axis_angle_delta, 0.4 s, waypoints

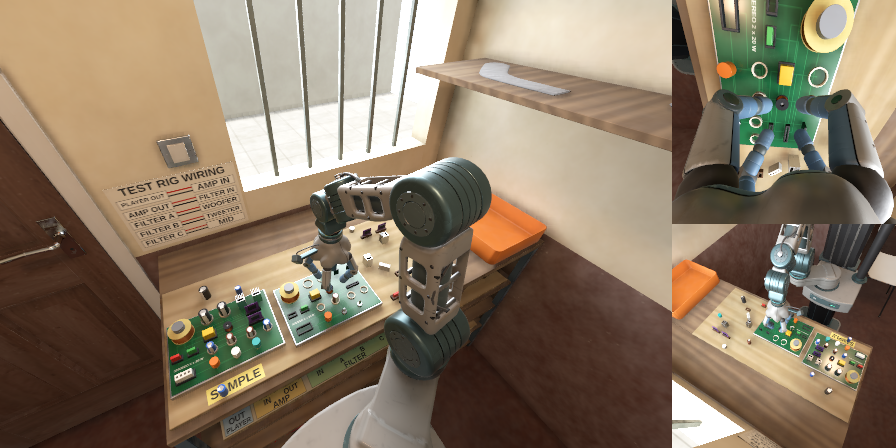R 458 -86 93, 2 0 -100, 79 -61 2, 49, tips 0 -34 157, 35 0 157, 0 34 158, -34 0 158. Base. Camera 14 125 713, 67 -35 -65, -46 -89 0

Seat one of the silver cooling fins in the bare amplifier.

position: 3.1 -10.6 -0.4; rotation: -0.02 0.04 1.00 25.2; gripper: 5.0; index: 0.0 0.0 0.0; middle: 0.0 0.0 0.0; ring: 0.0 0.0 0.0
